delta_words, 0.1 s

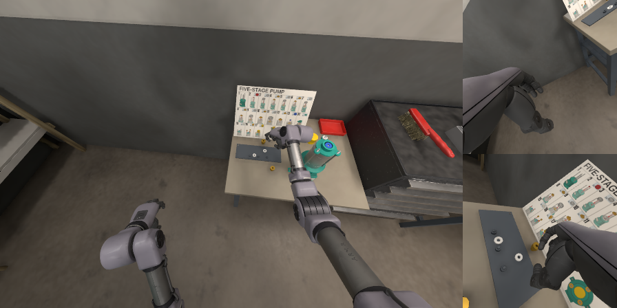R 232 732 476, 0 100 -1, -54 1 84, 17, tips 15 24 109, 23 69 110, 5 44 74, -11 40 66, -27 37 59. L -286 659 82, -5 100 -2, 12 -1 -99, 59, tips 15 -10 125, 24 -84 126, 5 -84 125, -14 -85 122, -36 -84 109. Base. Camera 1574, 0 87 49, 100 0 0

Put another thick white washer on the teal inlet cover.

R left 12 down 17 away 6 ccw 7 open 1t500500500i500500500m500500500r500500500l500500500 L right 0 open 1t500500500i500500500m500500500r500500500l500500500 B500500500
